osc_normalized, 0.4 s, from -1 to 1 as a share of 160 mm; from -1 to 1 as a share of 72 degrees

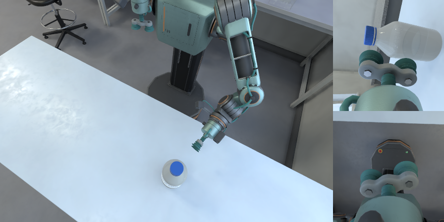R 454 6 1211, 4 6 -100, 28 -96 -5, 40. L 679 349 1041, 95 -22 -23, -22 5 -97, 40. Camera 887 325 1589, -45 -20 -87, -49 87 5

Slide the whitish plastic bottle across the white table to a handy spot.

[0.000, 0.000, 0.000, 0.000, 0.000, 0.000, -1.00, 0.008, -0.006, -0.043, -0.005, -0.007, 0.001, 1.00]
